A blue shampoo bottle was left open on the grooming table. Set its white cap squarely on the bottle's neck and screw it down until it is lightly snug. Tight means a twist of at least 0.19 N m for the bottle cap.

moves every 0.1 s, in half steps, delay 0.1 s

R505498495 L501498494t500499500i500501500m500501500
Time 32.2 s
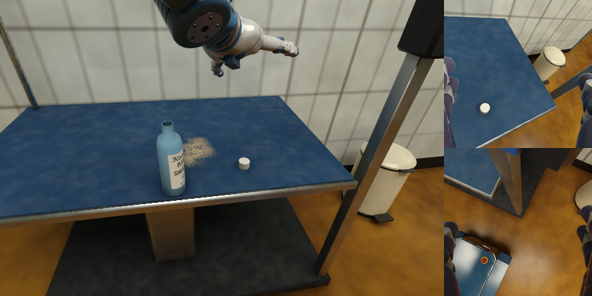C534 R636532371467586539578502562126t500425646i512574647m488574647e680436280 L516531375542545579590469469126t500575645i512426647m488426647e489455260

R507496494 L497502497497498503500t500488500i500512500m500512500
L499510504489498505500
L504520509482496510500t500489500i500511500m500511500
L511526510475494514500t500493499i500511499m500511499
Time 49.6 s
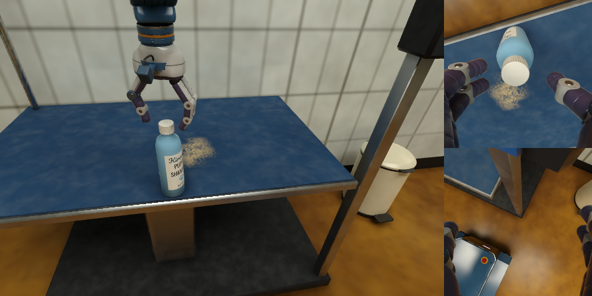C534 R636532371468586538579502562126t500425646i512574647m488574647e680436280 L472555365496600506401495514072t500544645i512454646m488456646e502462286

L516418482522498513500
L525418477522500513500
L531430474519500512500
L529444477514500509500
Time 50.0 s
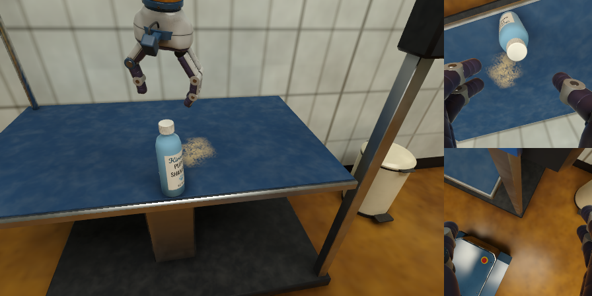C534 R636532370468586538579502562126t500425646i512574647m488574647e680436280 L476540363488597521402485512075t500546645i512454646m488455646e503449272

L524462480512500507500
L513478487
hold
hold
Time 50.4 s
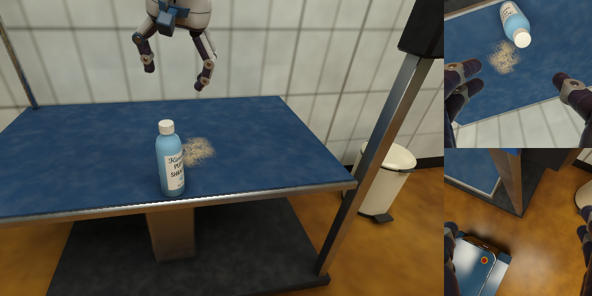C534 R636532370468586538579502562126t500425646i512574647m488574647e680436280 L480533360483594528403480511075t500546645i512454646m488455646e505445266

hold
hold
hold
hold
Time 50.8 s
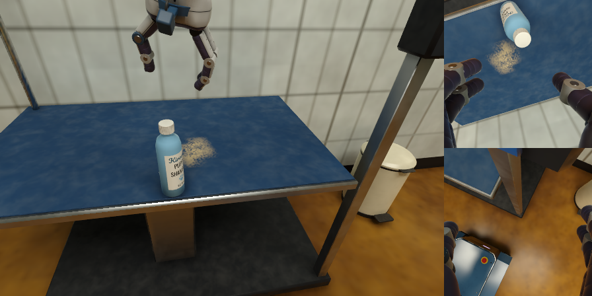C534 R636532371468586538579502562126t500425646i512574647m488574647e680436280 L480533361484595528403480511075t500546645i512454646m488455646e505445266

hold
hold
hold
hold
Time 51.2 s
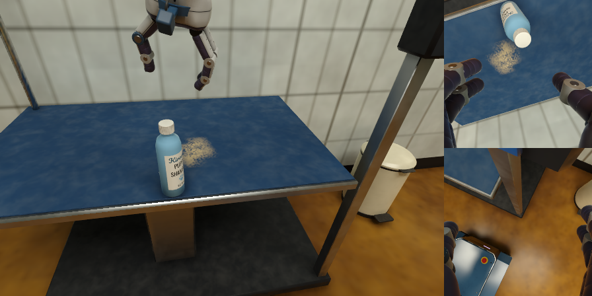C534 R636532370468586538579502562126t500425646i512574647m488574647e680436280 L480533361484595528403480511075t500546645i512454646m488455646e505445266

hold
hold
hold
hold
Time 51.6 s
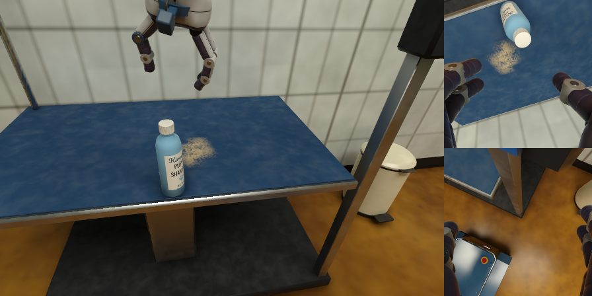C534 R636532370468586538579502562126t500425646i512574647m488574647e680436280 L480533361484595528403480511075t500546645i512454646m488455646e505445266

done
